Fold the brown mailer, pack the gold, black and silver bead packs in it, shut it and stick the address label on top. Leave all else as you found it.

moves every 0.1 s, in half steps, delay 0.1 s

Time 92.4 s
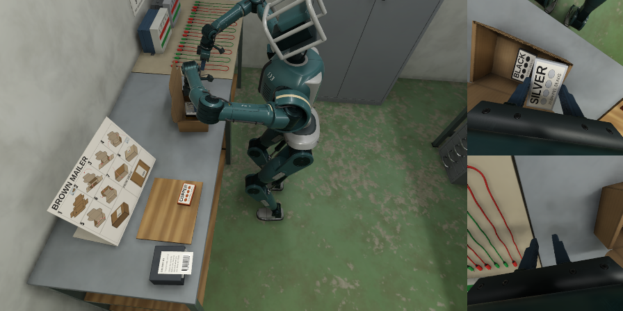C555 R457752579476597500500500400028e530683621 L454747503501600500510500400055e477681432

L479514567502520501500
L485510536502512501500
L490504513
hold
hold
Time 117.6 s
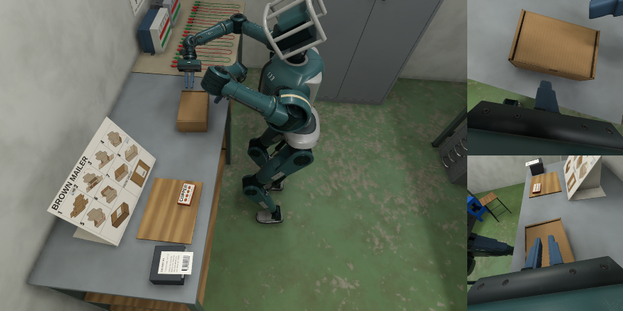C555 R447733516498557418400500502014e506704606 L479749507449586500501501600000e484665444

B506516511
B507521514
B508525517
B510529519
B511532522
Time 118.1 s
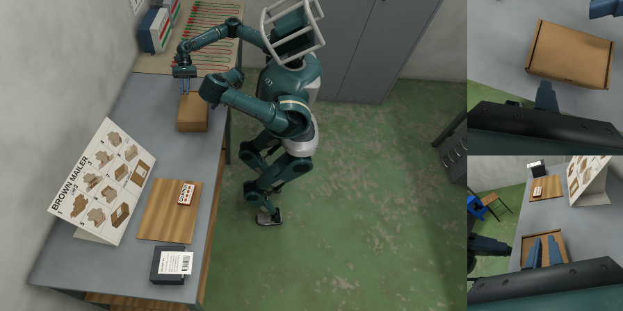C555 R441733500502557418400500497014e495704591 L474749493449586497496501600000e481665429

B512535524
B512537525
B512537525
B512537525
B512536525
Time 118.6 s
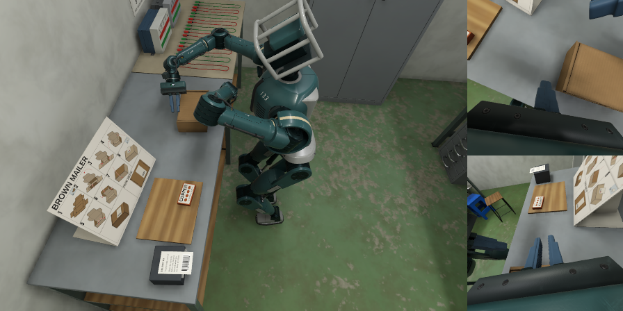C555 R433733469510557419401500488014e479704565 L466749465450586493487501599000e480665402

B512535524
B511532522
B510529520
B509525517
B508521514
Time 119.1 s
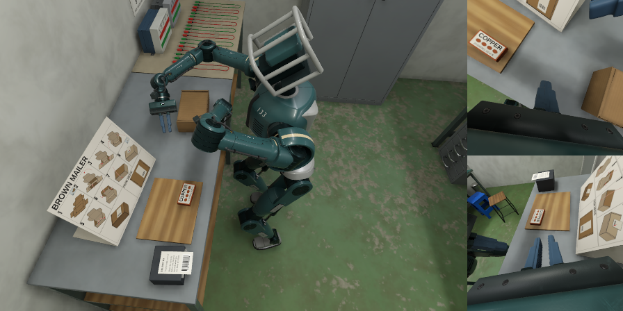C555 R429733441517557420402500479014e466704541 L462749440451586489479501598000e481665379

B506516511
B504511508
B502506504
hold
hold
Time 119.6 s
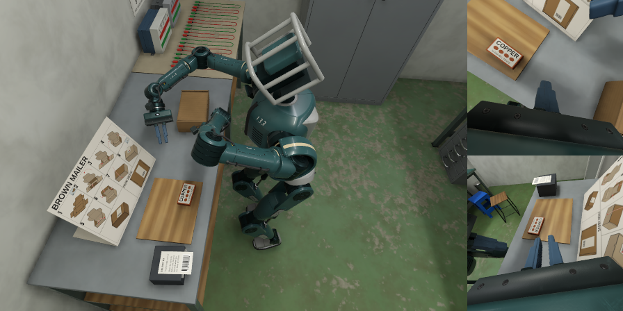C555 R427733430519557420403500477014e463704534 L461749430451586487476501597000e481665371

hold
hold
R501500508 L493500492502502501530
R506504552500504500500 L463498459514506505500
R511508598500508500500 L429496421526512509500
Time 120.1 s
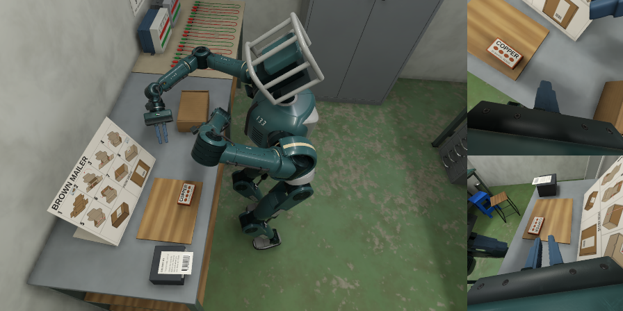C555 R428733433519557420403500477014e465704537 L459749429450586489478499597007e482665365

R512510620500508500500 L423494394530514510500
R514510624500508500500 L436490383532516511500e591540328
R513512625501508498500 L450488377532516511500e617546340
R513512625501508498500 L463486374530514513500e634552360
R514512621500506500500 L476486373530514513500e643562385
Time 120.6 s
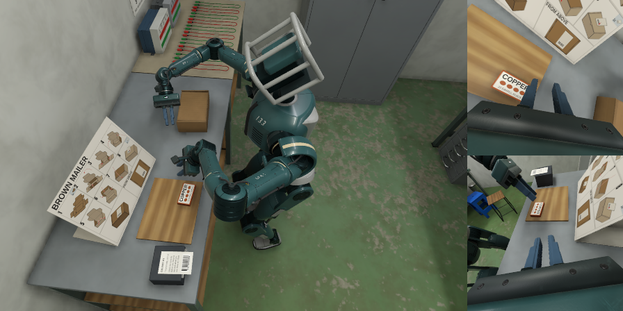C555 R431736464512557419401500485014e484705558 L442746400443580520492470595030e507677322

R513510615500506500500 L485486378529514512500e638574411
R512510607501506498500 L494488385527512511500
R511510598501506498500 L503490394526512509500
R510510593500506500500 L508490400523512510500e595568474
R510510596500506500500 L515490398523512510500e583566483
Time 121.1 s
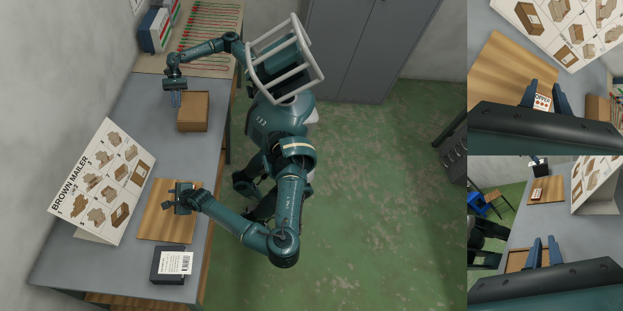C555 R435738493507557418400500491014e501704568 L439743369439565546506447584030e539695306

R509510597501506498500 L521492396523512510500e572546492
R511512604501506498500 L529490389524514511500
R514514614501508498500 L536490384529516512500
R513512615500508500500 L545492378530516513500
R512512607500506500500 L552494379532516514500
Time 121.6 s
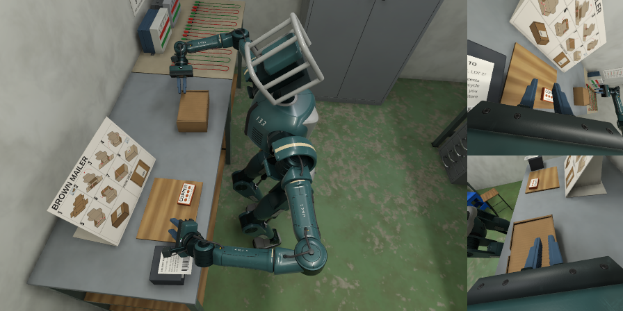C555 R438741521501557418400500498014e512703572 L446740339441546566521429568030e554703306

R508510579500504500500 L558498384532516514500
R504506548501504498500 L563506384532516514500
R501502521 L564518396529514512500
L562528409527514511500
R500502500 L546528437520512507500
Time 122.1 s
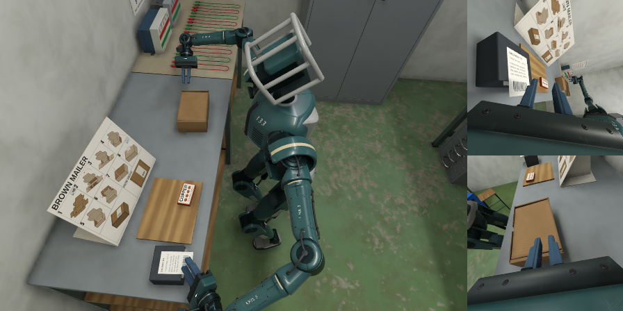C555 R439743536499557418400500502014e514703572 L463742308447518583537417542030e545705305

L525524467512508504500
L510516490507504500500
L503508500
hold
L500500503500502500500
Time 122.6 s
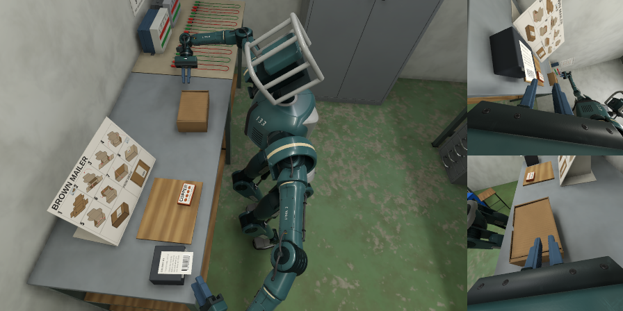C555 R439743536499558418400500502014e514703572 L468746301450509586541415533030e538709306

hold
hold
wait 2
R502498501
hold
hold
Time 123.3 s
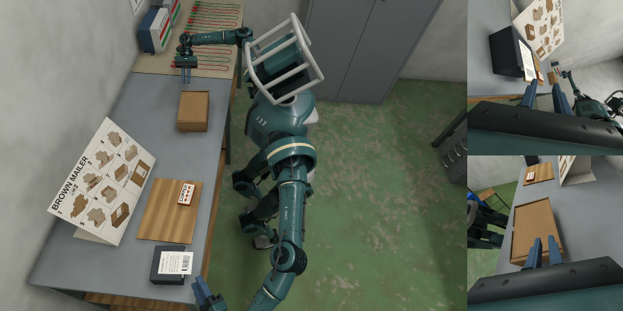C555 R440743537499558418400500502014e514703572 L468746301450509586542415533030e538709306

hold
L494522505514498475500
L487542510528494451500
L482548517536492439500
L483544519535494441500
L480534530530494447500
